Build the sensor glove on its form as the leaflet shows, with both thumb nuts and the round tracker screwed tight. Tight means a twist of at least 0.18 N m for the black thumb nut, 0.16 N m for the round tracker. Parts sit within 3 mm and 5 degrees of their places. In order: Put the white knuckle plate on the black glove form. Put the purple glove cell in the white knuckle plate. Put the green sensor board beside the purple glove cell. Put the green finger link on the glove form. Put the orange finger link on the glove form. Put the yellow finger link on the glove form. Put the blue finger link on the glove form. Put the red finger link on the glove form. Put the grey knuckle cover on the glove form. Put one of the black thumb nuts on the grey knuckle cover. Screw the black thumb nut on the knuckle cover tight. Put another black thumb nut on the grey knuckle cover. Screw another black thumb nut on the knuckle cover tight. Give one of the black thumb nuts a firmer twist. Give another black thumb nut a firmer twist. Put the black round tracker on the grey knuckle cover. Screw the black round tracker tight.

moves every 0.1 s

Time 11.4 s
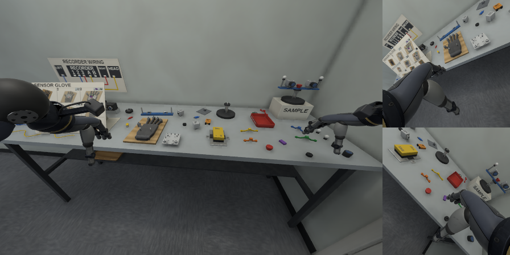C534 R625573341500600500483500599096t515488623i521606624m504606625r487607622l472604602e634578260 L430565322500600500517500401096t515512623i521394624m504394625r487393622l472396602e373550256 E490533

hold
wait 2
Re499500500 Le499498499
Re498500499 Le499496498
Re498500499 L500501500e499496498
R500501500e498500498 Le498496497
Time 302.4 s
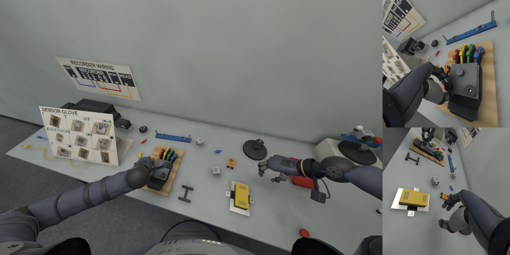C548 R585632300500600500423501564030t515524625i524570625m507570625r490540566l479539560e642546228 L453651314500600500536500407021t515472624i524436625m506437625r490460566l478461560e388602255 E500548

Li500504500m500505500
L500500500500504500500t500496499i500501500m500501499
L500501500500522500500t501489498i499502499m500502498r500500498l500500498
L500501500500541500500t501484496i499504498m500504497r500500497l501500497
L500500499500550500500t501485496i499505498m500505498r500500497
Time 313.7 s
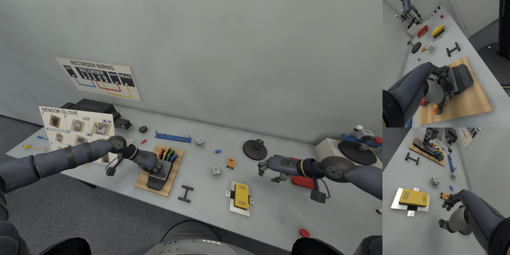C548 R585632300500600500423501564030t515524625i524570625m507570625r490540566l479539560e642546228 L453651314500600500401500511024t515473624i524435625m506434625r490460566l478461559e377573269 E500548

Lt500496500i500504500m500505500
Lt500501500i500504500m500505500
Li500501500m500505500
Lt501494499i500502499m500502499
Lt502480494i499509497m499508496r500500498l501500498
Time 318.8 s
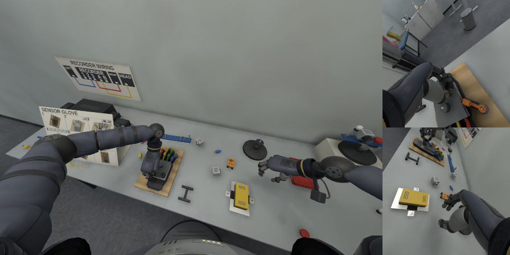C548 R585632300500600500423500564030t515524625i524570625m507570625r490540566l479539560e642546228 L453651313500600499528501596014t517469624i525438625m505441624r490457556l478458551e403576296 E500548

L498500500501507500500
L499500501500513500500t493469486m500511495e506495506
L499499501500516500500
L499499501500515500500
L499500500500510500500
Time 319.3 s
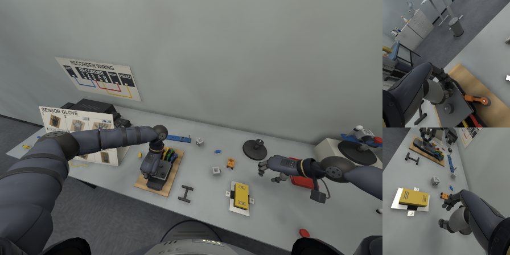C548 R585632300500600500423501564030t515524625i524570625m507570625r490540566l479539560e642546228 L453651313500600499548501588015t516469624i523437625m505440625r490457556l478458551e406575299 E500548

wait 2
Lt496477491i498515494m500508496
Lt497492498i499505499m500503499
Lt500501500i500499500m500499500
Lt500502500i500498500m501498500
L498500501t499503500i500497500m501496500
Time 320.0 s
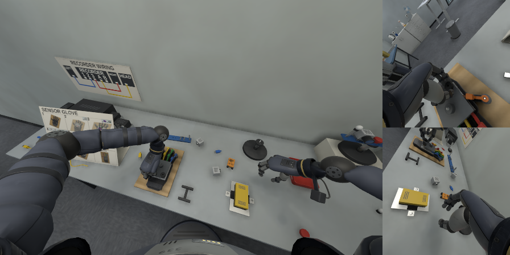C548 R585632300500600500423500564030t515524625i524570625m507570625r490540566l479539560e642546228 L453651313500600499551501586019t517471624i523435625m505439625r490457556l478458551e406575299 E500548

Lt499503500i500496500m500495500
L499500501t498507500i500493500m500490500r500502504l501502502
Lt499505500i500496500m501490500l501503503
Lt499503500m501494500r500502507l500501504
Lm501499500r500500504l500501503
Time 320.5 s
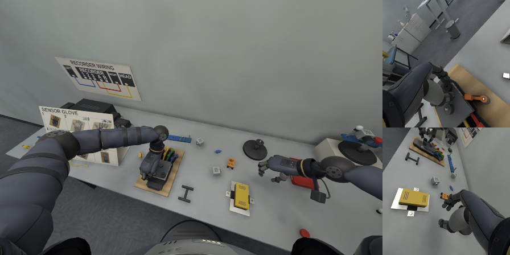C548 R585632300500600500423501564030t515524625i524570625m507570625r490540566l479539560e642546228 L453651314500600499551500586034t516478624i523429625m506427625r490459560l478461554e406575299 E500548

Lr500500502
Lr500500502l501500502
Ll501500502
Lr500500502
Lr500500502l500500502
L500499500
Lr500501501
L500499500l500500501
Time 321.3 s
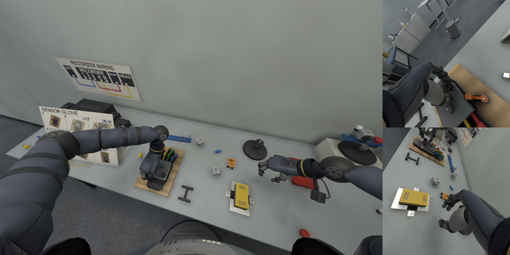C548 R585632300500600500423501564030t515524625i524570625m507570625r490540566l479539560e642546228 L453651314500600499551500586034t515478624i523429625m506428625r490459566l478461559e406575299 E500548

L500497500500499500500
L500491500500493500500
L501485499500485501500
L503487498500474501500
L506492498500464500500
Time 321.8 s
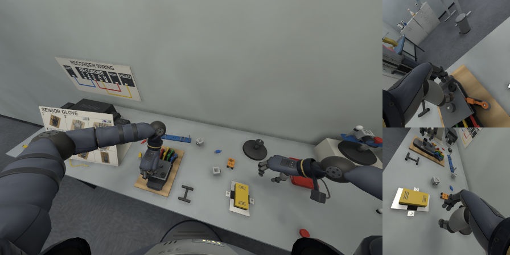C548 R585632300500600500423501564030t515524625i524570625m507570625r490540566l479539560e642546228 L454646313499600500529500596034t515478624i523429625m506428625r490460566l478461560e403574297 E500548

L507495498500460499500e483500488
L507497498500460500500
L507498498500460500500
L507499498500460499500
L507499498501459500500
